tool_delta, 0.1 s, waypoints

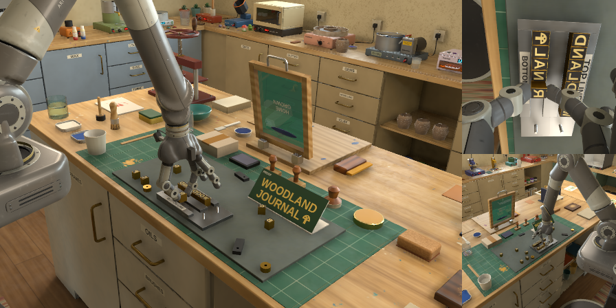R -123 631 1107, 4 100 3, 75 -5 66, 15, tips 0 -21 176, 30 99 175, 0 17 178, -30 99 175. Base. Camera 693, 1 42 91, 100 -2 0

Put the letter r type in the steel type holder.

R501501504500500500486t500515494i500500500m500477490r500500500 B500500500
